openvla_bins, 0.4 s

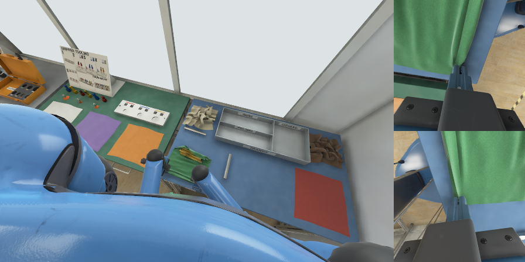R 14 299 839, 0 51 86, 32 -82 48, 2. L -189 233 878, 1 51 86, -32 82 -48, 2. Base. Camera 896, 0 -51 -86

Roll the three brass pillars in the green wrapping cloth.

128 129 128 128 128 128 0 127 130 128 128 128 128 0 128 128 128
